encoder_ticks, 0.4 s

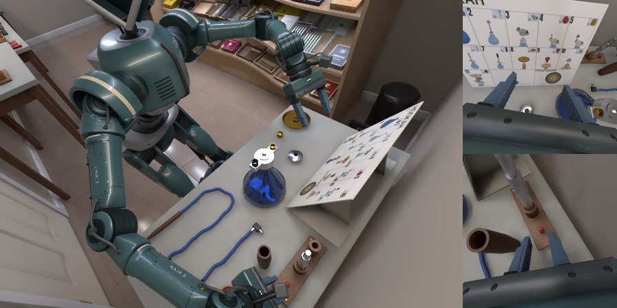R joints 49 53 -38 56 -86 72 -64, 584 -429 93, 38 47 -79, 78 -63 0, 29. L joints 87 27 -78 94 -113 66 31, 582 13 266, 52 -38 -76, -60 -80 -1, 79. Torso joints 326. Base. Camera 575 -519 722, -31 55 -77, 93 36 -11
2606,2651,1618,2689,1072,2867,1321,29,3034,2358,1164,3112,767,2798,2400,79,326,0,0,2048

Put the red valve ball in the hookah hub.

2613,2603,1604,2638,1056,2841,1300,29,3034,2358,1164,3112,768,2799,2399,79,326,0,0,2048
